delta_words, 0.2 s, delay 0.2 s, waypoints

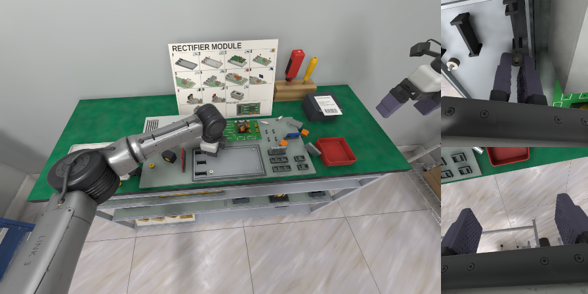R 463 306 317, 0 100 0, 100 0 9, 94. L -29 549 340, 0 100 0, 26 0 97, 12. Camera 588, 0 84 55, 100 0 0

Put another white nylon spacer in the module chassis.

R right 0 L right 0 tipaway 0 open 4
